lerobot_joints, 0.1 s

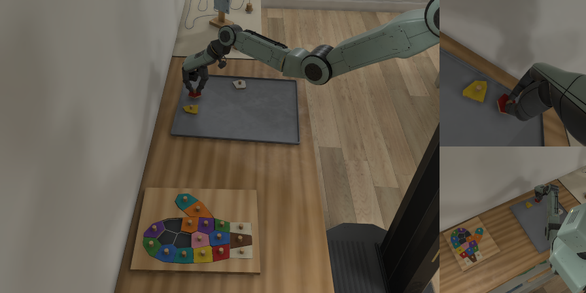R joints 35 42 51 19 -59 -32, 738 -363 46, 3 -1 -100, 99 -13 3, 0, tips 19 43 148, 21 70 150, 8 53 86, -13 49 76. Torso joints 706. Base. Camera 586 976 1046, 3 -72 -70, -100 -5 1
{"j1.pos": 34.7, "j2.pos": 41.8, "j3.pos": 51.0, "j4.pos": 19.4, "j5.pos": -59.0, "j6.pos": -32.4, "grip.pos": 0, "thumb_x.pos": 19.2, "thumb_y.pos": 42.6, "thumb_z.pos": 148.4, "index_x.pos": 21.3, "index_y.pos": 70.4, "index_z.pos": 150.3, "middle_x.pos": 8.1, "middle_y.pos": 52.9, "middle_z.pos": 85.9, "ring_x.pos": -13.3, "ring_y.pos": 48.6, "ring_z.pos": 75.9, "t1.pos": 705.8, "forward.pos": 0.0, "left.pos": 0.0, "turn_left.pos": 0.0}

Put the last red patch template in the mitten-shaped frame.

{"j1.pos": 32.9, "j2.pos": 39.1, "j3.pos": 58.7, "j4.pos": 17.1, "j5.pos": -63.1, "j6.pos": -28.2, "grip.pos": 0, "thumb_x.pos": 19.2, "thumb_y.pos": 45.3, "thumb_z.pos": 147.7, "index_x.pos": 21.2, "index_y.pos": 67.9, "index_z.pos": 149.6, "middle_x.pos": 8.1, "middle_y.pos": 52.9, "middle_z.pos": 85.7, "ring_x.pos": -13.3, "ring_y.pos": 48.6, "ring_z.pos": 75.8, "t1.pos": 705.8, "forward.pos": 0.0, "left.pos": 0.0, "turn_left.pos": 0.0}
